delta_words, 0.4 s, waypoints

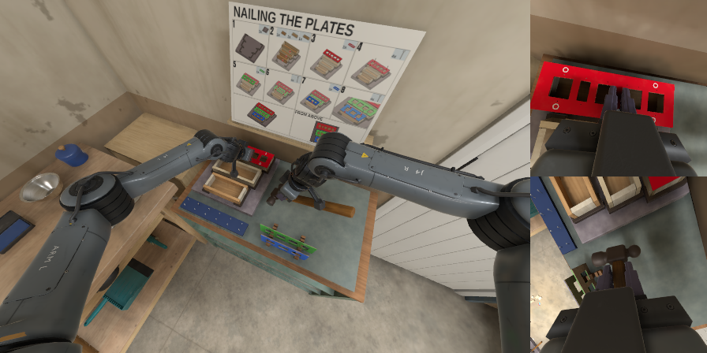R 65 570 287, -25 95 17, 61 2 79, 25. L -72 635 523, 26 77 58, 91 0 -41, 10. Base. Head 8 58. Camera 728, 0 85 53, 100 0 0

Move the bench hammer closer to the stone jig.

R left 54 down 33 away 5 tipaway 1 ccw 13 close 24 L up 1 close 10 B500500500
